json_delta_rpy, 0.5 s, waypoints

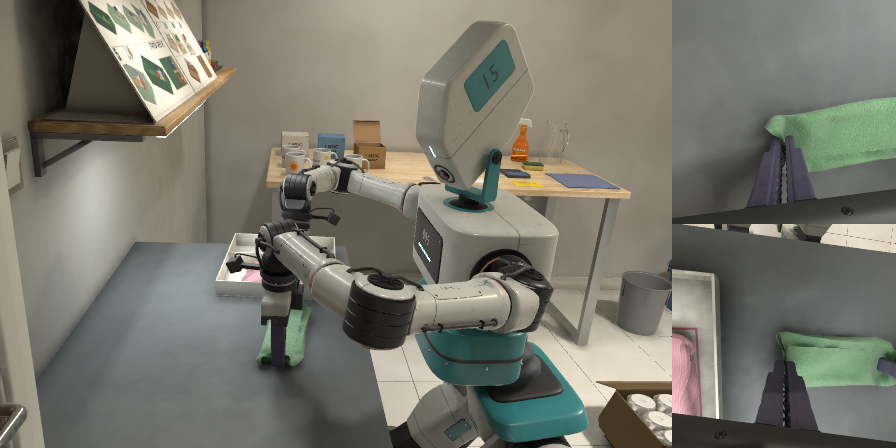R 417 -102 34, 5 29 -96, 16 94 29, 3. L 443 98 15, -1 -10 -100, -13 -99 10, 6. Base. Camera 451 1064 632, -10 -94 -33, -99 9 5

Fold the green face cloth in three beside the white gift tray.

{"right": {"position": {"x": 0.1, "y": -0.1, "z": 0.9}, "rotation": {"roll": -0.8, "pitch": 0.3, "yaw": 0.0}, "grip": 0.03}, "left": {"position": {"x": -1.6, "y": -0.5, "z": 0.7}, "rotation": {"roll": 0.3, "pitch": 0.0, "yaw": -0.1}, "grip": 0.02}, "base": {"forward": 0.1, "left": 0.0, "turn_left": 0.0}}
